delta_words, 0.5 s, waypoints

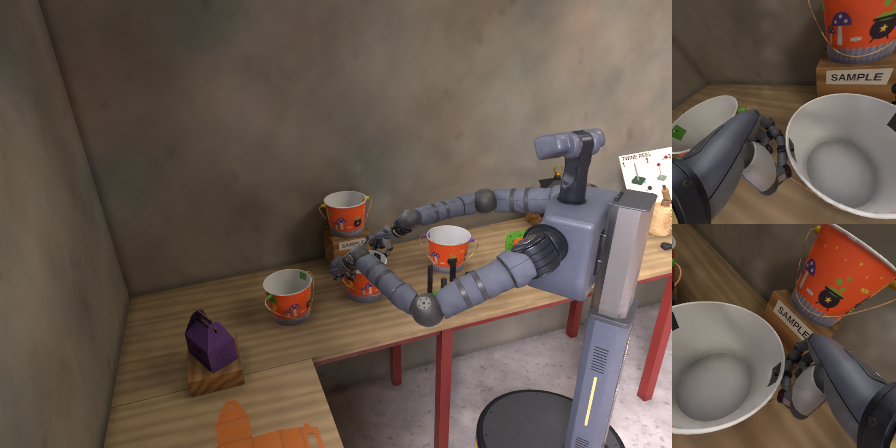R 101 942 1656, -20 98 -4, -65 -10 75, 0, tips 13 36 105, 19 56 108, 7 45 63, -10 43 56, -22 42 51. L -29 944 1522, 15 92 37, 82 9 -56, 0, tips 14 -36 105, 19 -56 108, 6 -45 63, -10 -43 56, -22 -42 51. Base. Camera 1063, -3 43 90, 100 7 0

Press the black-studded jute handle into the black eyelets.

R right 3 away 2 ccw 3t506507496i501492495m500501499r500500499l501500499 L left 3 near 2 cw 4t505484490i504519487m500500501r500500500l500500500 B500500500
